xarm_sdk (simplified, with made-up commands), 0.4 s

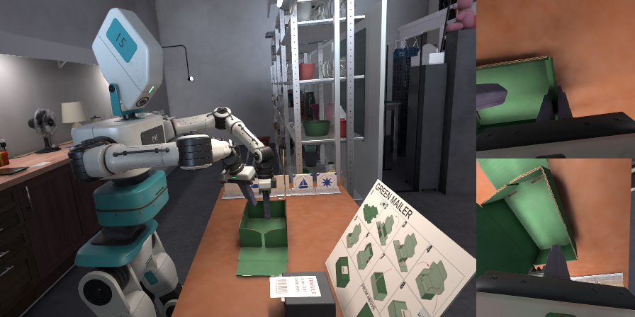R 464 95 111, 29 32 -90, -83 55 -8, 0. L 513 169 22, 0 1 -100, 4 100 1, 9. Base. Camera 550 -1011 552, -11 97 -23, 99 10 -8
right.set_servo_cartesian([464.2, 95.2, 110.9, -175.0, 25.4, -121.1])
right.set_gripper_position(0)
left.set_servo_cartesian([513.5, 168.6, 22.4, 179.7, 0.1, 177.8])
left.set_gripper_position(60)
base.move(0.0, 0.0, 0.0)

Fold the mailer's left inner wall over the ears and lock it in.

right.set_servo_cartesian([451.5, 162.0, 108.8, -179.7, 37.5, -136.1])
right.set_gripper_position(3)
left.set_servo_cartesian([513.8, 168.5, 22.2, 179.9, 0.1, 177.8])
left.set_gripper_position(6)
